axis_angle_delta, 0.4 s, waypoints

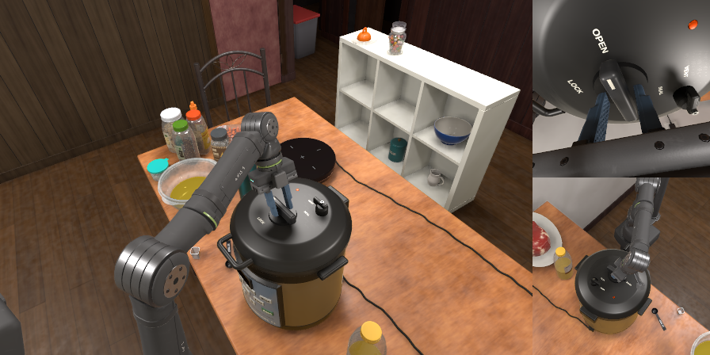R 447 209 413, 2 -33 -94, 100 4 0, 35. Camera 149 -377 1115, 31 68 -67, 88 -47 -8

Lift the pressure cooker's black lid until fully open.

position: -0.5 0.6 2.9; rotation: 0.14 -0.99 -0.01 5.1
